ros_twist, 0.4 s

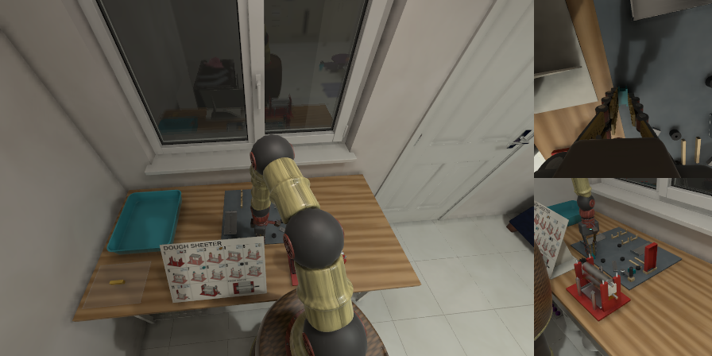R 527 -59 44, 0 0 -100, 85 -52 0, 19. Base. Camera 50 155 1089, 60 -31 -74, -46 -89 0

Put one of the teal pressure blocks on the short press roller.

twist: {linear: {x: 0.000, y: -0.001, z: 0.034}, angular: {x: 0.00, y: 0.01, z: -0.01}}
gripper: {position: 0.000}
cmd_vel: {linear: {x: 0.000, y: 0.000}, angular: {z: 0.000}}
